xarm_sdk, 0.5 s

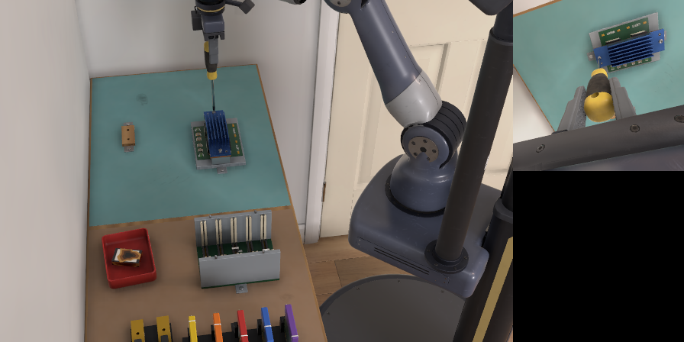R 617 12 221, 0 0 -100, -67 75 0, 31. Base. Camera -256 1214 1245, 38 -61 -69, -85 -53 0
arm.set_servo_cartesian([616.8, 12.3, 221.0, -180.0, 0.3, -138.3])
arm.set_gripper_position(241)
base.move(0.0, 0.0, 0.0)

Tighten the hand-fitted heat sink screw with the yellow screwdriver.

arm.set_servo_cartesian([619.8, 12.7, 221.3, -179.7, 0.0, -71.4])
arm.set_gripper_position(0)
